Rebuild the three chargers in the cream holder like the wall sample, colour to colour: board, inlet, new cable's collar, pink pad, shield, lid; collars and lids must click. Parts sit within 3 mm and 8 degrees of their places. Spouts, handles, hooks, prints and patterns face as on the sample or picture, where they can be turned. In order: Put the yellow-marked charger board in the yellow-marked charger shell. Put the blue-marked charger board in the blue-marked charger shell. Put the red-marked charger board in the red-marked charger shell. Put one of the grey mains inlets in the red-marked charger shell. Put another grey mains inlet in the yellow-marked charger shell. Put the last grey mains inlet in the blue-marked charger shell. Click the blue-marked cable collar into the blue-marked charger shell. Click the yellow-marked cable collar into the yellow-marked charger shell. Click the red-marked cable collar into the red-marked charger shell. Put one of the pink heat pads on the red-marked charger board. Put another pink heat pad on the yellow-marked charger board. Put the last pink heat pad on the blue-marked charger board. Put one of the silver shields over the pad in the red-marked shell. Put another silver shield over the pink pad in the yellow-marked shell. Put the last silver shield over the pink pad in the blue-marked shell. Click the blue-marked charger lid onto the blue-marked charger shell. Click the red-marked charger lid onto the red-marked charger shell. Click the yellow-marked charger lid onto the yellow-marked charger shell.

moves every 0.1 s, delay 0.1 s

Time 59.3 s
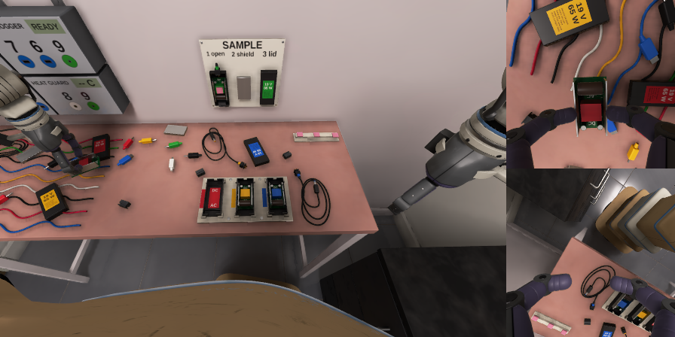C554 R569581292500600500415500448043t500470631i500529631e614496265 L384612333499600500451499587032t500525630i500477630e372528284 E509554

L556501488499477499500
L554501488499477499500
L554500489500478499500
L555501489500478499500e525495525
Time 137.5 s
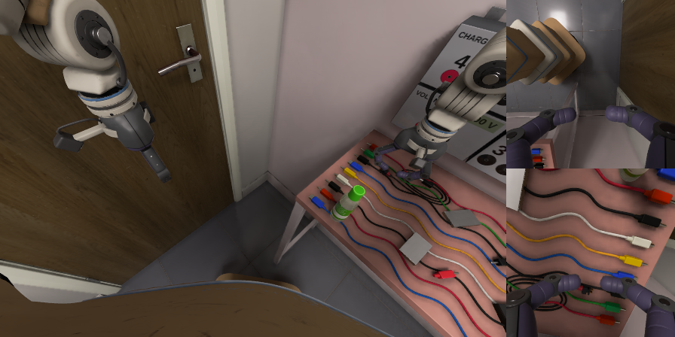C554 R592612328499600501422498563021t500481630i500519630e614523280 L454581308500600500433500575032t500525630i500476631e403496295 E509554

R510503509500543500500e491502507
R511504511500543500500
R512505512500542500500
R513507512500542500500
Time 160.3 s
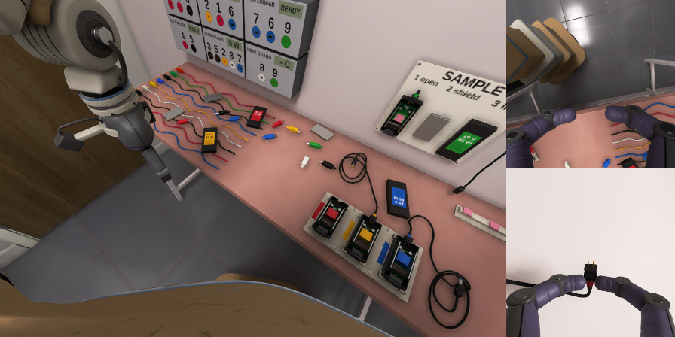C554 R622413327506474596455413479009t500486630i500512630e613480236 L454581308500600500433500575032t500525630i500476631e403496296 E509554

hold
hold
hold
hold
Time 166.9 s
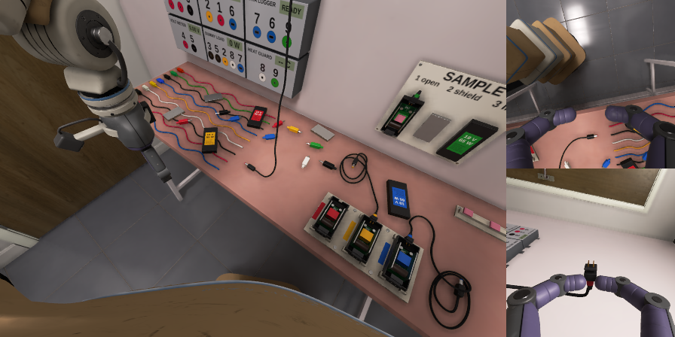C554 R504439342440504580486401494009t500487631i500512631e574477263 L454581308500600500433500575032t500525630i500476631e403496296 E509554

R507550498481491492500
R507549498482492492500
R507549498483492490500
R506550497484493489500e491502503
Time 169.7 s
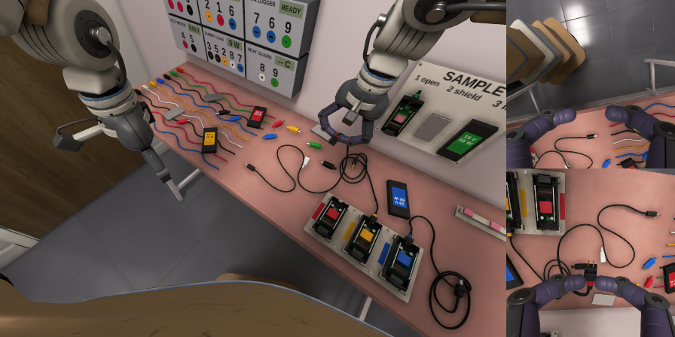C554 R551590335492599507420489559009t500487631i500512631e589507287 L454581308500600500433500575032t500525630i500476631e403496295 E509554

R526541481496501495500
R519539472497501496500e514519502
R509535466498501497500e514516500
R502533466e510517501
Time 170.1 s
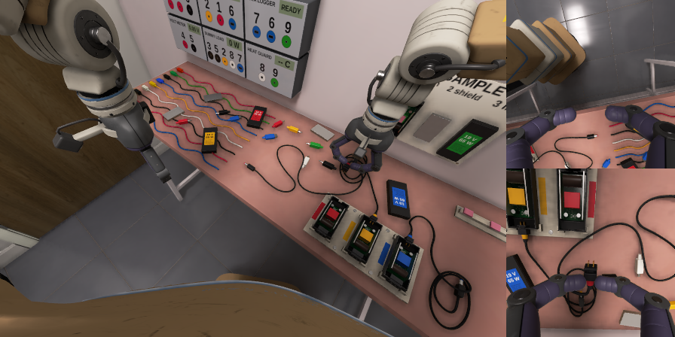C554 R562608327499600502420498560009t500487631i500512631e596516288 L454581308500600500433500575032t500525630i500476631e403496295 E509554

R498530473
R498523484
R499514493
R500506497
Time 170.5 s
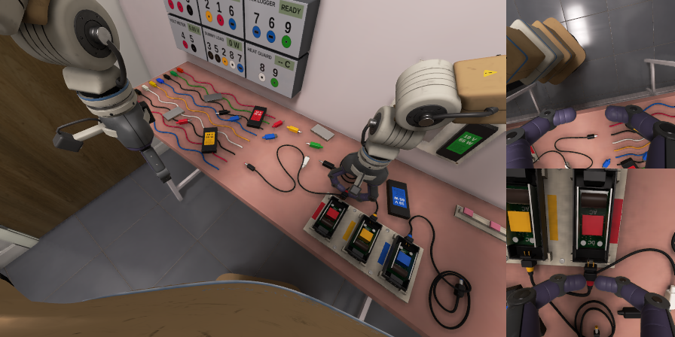C554 R562621316500600501421500561009t500487631i500512631e600523288 L454581308500600500433500575032t500525630i500476631e403496295 E509554

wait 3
R500499499
hold
R501499499
hold
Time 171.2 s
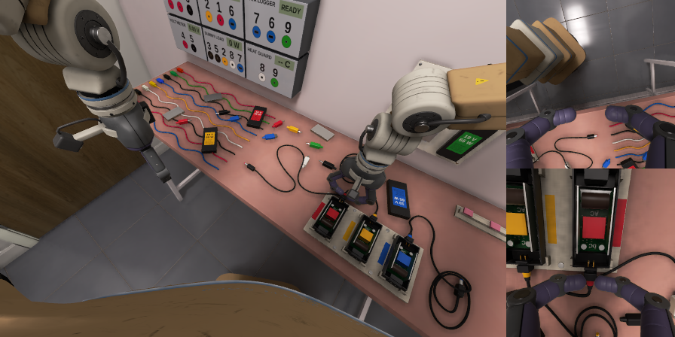C554 R562623316500600501421500561009t500487631i500512631e600524289 L454581308500600500433500575032t500525630i500476631e403496295 E509554

R501499499
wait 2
R500499499497500498500
R499499500495500496500
R499500500
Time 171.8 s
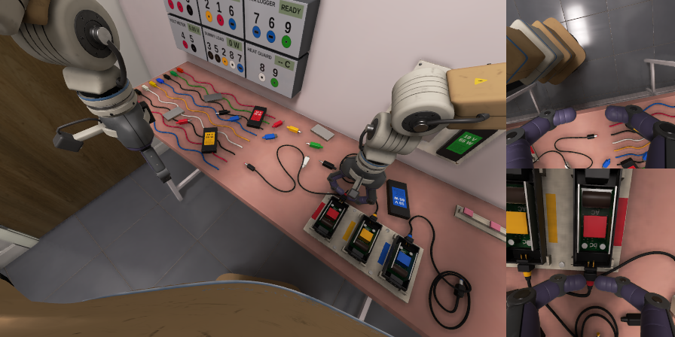C554 R562623316501600499421501561009t500487631i500512631e598524289 L454581308500600500433500575032t500525630i500476631e403496295 E509554

R499500499499500499500
R500501498
R501501499
R501501499
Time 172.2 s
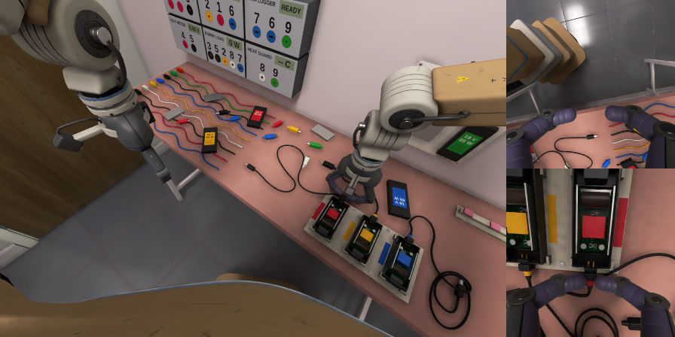C554 R562624316504600496421506561009t500487631i500512631e596525290 L454581308500600500433500575032t500525630i500476631e403496295 E509554

hold
hold
hold
R500498499500501499500
hold
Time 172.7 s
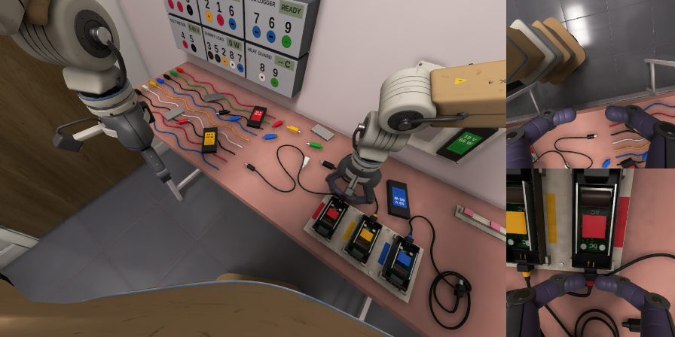C554 R562625316504600496421505561009t500487631i500512631e596525290 L454581308500600500433500575032t500525630i500476631e403496295 E509554

R500500499
R500502498
hold
hold
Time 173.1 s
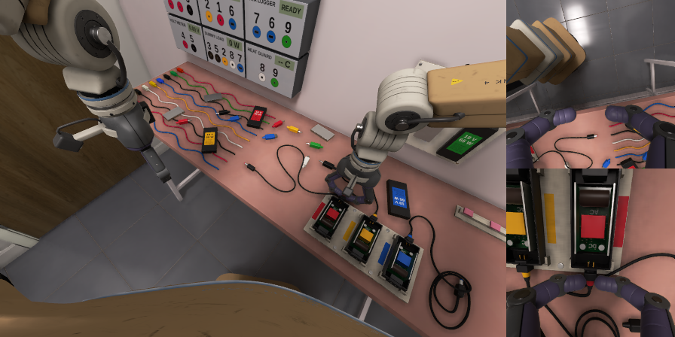C554 R562625316505600496421506561009t500487631i500512631e595525291 L454581308500600500433500575032t500525630i500476631e403496295 E509554

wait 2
R501501499t500509494i500486492
R501503499499500500500t500514491i500480487
R500503499t500515489i500478485
R500503498t500516489
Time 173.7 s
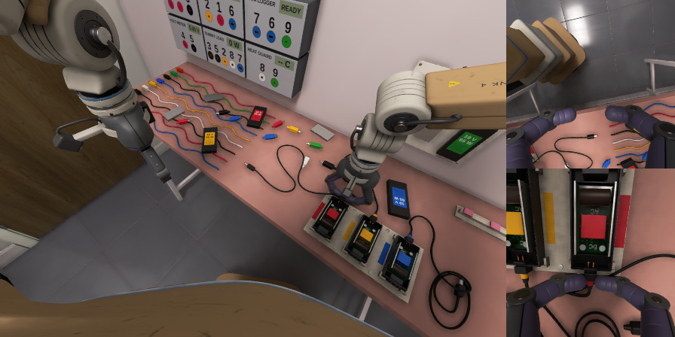C554 R562626316505600495421507561009t500487631i500512631e595526291 L454581308500600500433500575032t500525630i500476631e403496295 E509554

R499505497
R498509496
R498512495
R497513494
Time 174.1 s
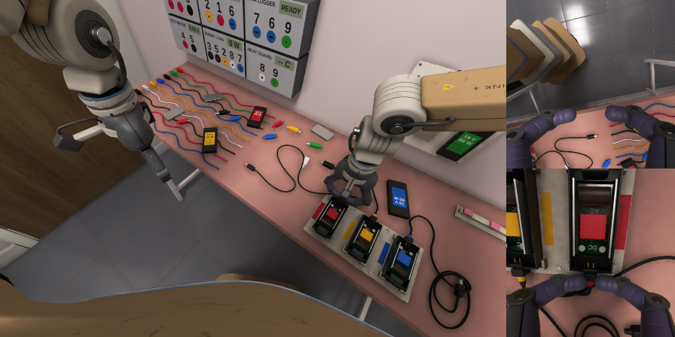C554 R562628316505600495421507561009t500487630i500513630e594527291 L454581308500600500433500575032t500525630i500476631e403496296 E509554

hold
hold
R498505496t500515493i500477488
R500500497
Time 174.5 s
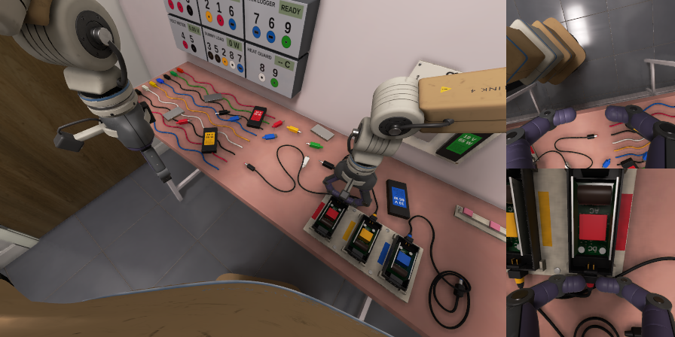C554 R562628316505600495421507561010t500486628i500513628e594528292 L454581308500600500433500575032t500525630i500476631e403496296 E509554

R501495498
R501492499
R501493500t500516489i500477484
hold
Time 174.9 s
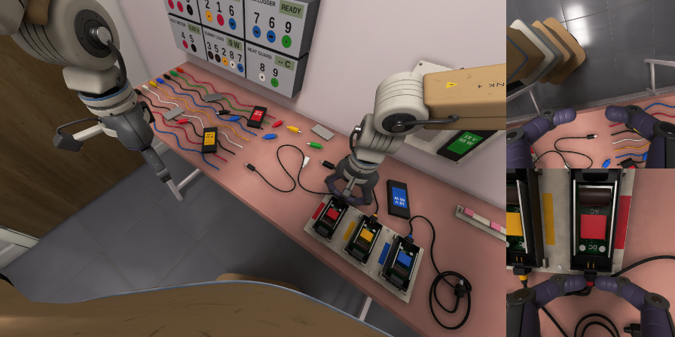C554 R562626316505600495421507561009t500487631i500512631e595527291 L454581308500600500433500575032t500525630i500476631e403495295 E509554

R501498499
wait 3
R500497499
R500495499
R500493498
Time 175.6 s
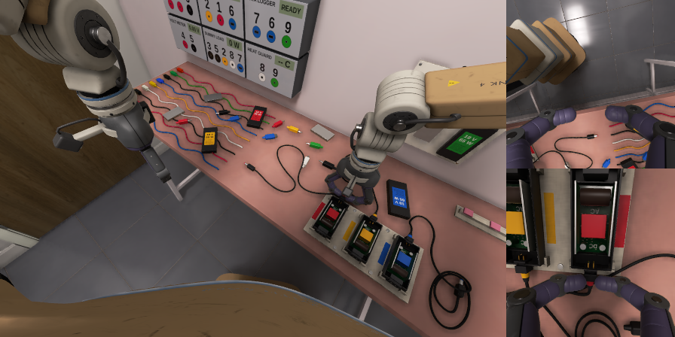C554 R562625316505600495421507561009t500487631i500512631e595526291 L454581308500600500433500575032t500525630i500476631e403496295 E509554

R500492498e496493500
Re497494500
R500497499
hold
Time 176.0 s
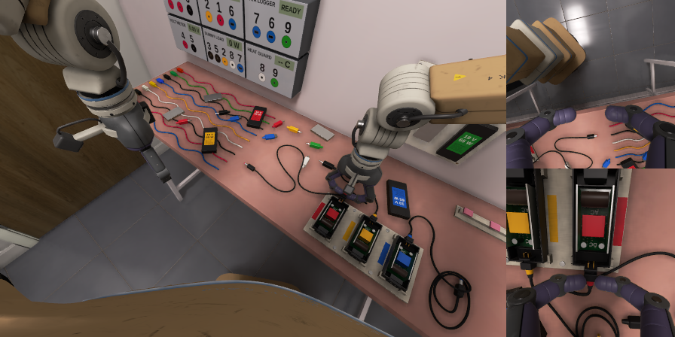C554 R562623316505600495421507561009t500487631i500512631e594524291 L454581308500600500433500575032t500525630i500476631e403496295 E509554

hold
R500500498505500497500
R500501497509500494500
hold
R500501498502500498500
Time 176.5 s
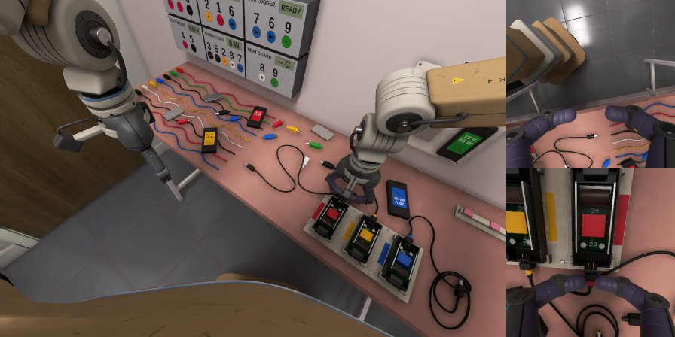C554 R562624316509600501422506562009t500487631i500512631e594523291 L454581308500600500433500575032t500525630i500476631e403496295 E509554

R500502499
R500502499
hold
hold
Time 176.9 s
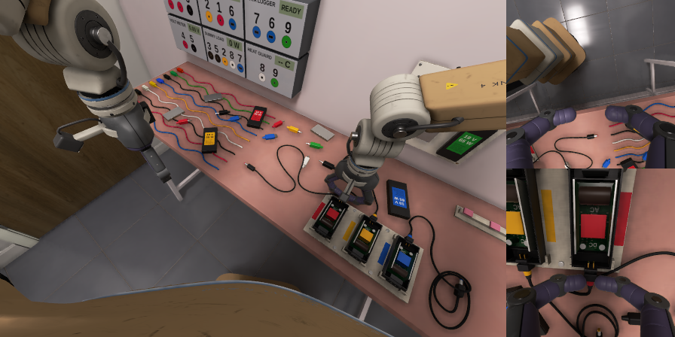C554 R562625316511599503422507562009t500487631i500512631e593524291 L454581308500600500433500575032t500525630i500476631e403496295 E509554

hold
hold
R501499499501500499500
R501500499502500499500
R500501498
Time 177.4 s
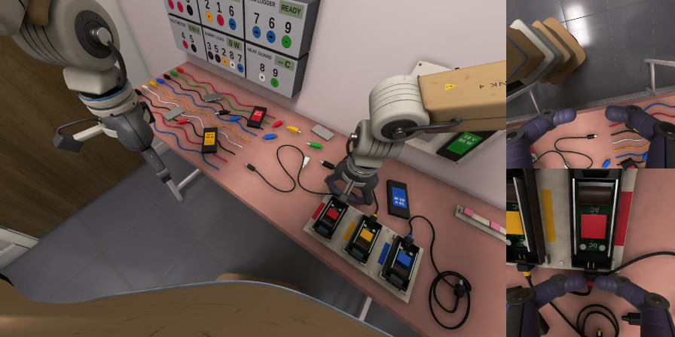C554 R562625316511599504422507562009t500487631i500512631e592524291 L454581308500600500433500575032t500525630i500476631e403496295 E509554

R500502498
hold
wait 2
R500499499
R501500499501500499500
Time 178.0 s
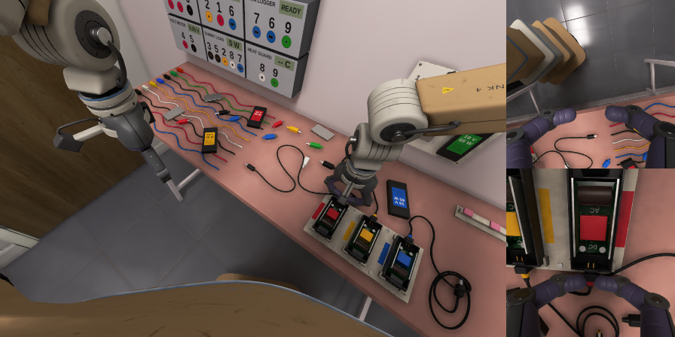C554 R562626316511599505422506562009t500487631i500512631e592525291 L454581308500600500433500575032t500525630i500476631e403496295 E509554

R501501499
R500501499
R500501499
R500502499
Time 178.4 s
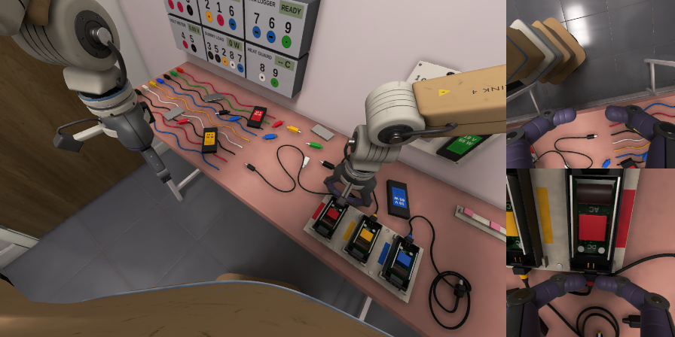C554 R562627316512599505422506562009t500487631i500512631e592525292 L454581308500600500433500575032t500525630i500476631e403496295 E509554

R499506497
R498511496
R497514494
R497515494t500516491i500477486
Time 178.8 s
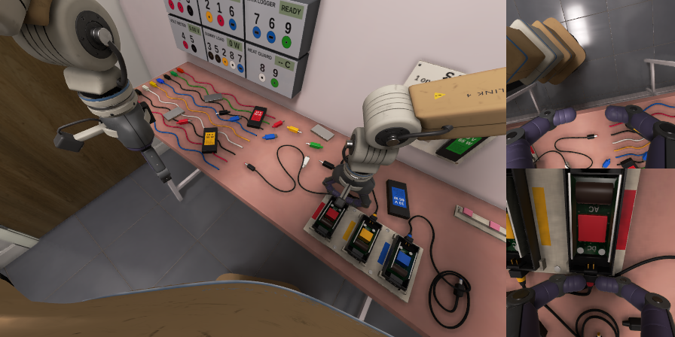C554 R562628316513599506422506562010t500486629i500513629e592526292 L454581308500600500433500575032t500525630i500476631e403496296 E509554

R497515494
R497513494
R499507496
R500501497
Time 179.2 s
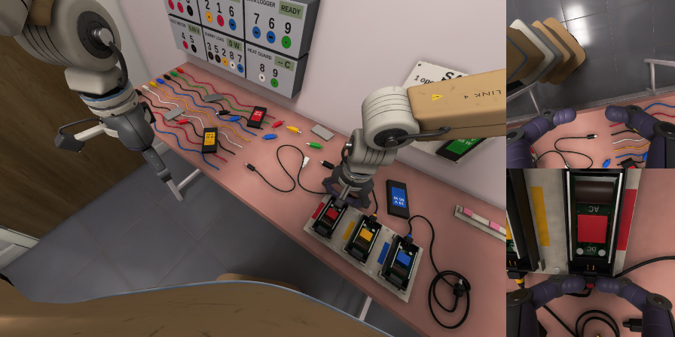C554 R562628316513599506422506562011t500486627i500513628e591527293 L454581308500600500433500575032t500525630i500476631e403496296 E509554

R501496499
R502493500
R502493499
Rt500515489i500476483
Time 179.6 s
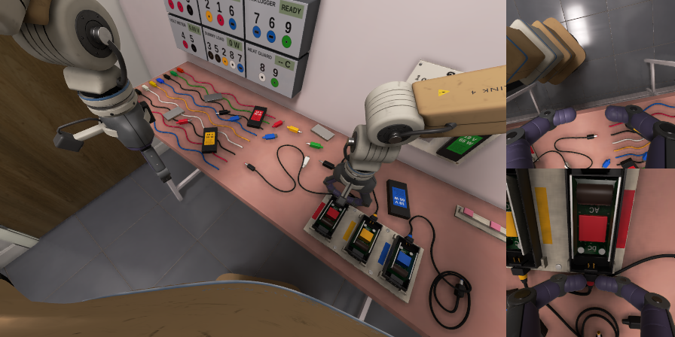C554 R562626316512599505422506562009t500487631i500513631e592526292 L454581308500600500433500575032t500525630i500476631e403496295 E509554

hold
hold
hold
R501501500
R501503500t500512492i500481488
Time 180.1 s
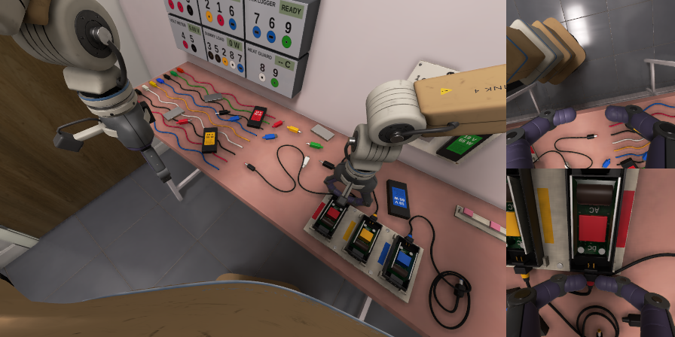C554 R562626316512599505422506562009t500487631i500513631e592525292 L454581308500600500433500575032t500525630i500476631e403496296 E509554

R501502499t500504498i500493497
Rt500499500i500501500
Rt500497500i500503500
Rt500494500i500506500
